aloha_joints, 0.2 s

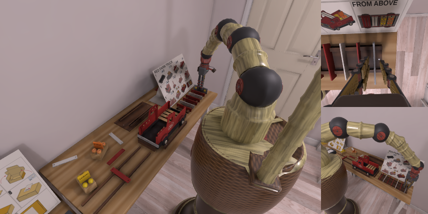R joints 73 70 12 49 0 49 -58, 255 -751 61, 0 0 -100, -26 -96 0, 30. Torso joints 423. Base. Camera 178 557 799, 25 -76 -60, -95 -32 1
[1.280, 1.217, 0.216, 0.847, -0.004, 0.858, -1.011, 0.23, 0.423, 0.000, 0.000, 0.000]

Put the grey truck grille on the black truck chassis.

[1.280, 1.218, 0.215, 0.846, -0.004, 0.860, -1.011, 0.00, 0.423, 0.000, 0.000, 0.000]
